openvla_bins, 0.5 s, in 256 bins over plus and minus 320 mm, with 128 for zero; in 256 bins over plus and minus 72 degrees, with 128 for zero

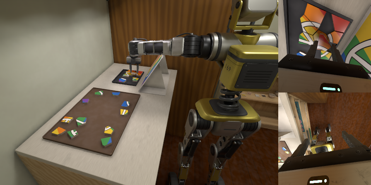R 594 -368 902, 0 84 54, 100 3 -5, 110. L -39 -175 1236, 1 84 54, 99 8 -14, 44. Base. Camera 1441, 0 -84 -54

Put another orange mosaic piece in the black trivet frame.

128 128 128 128 128 128 255 131 121 147 128 148 140 79 128 128 128
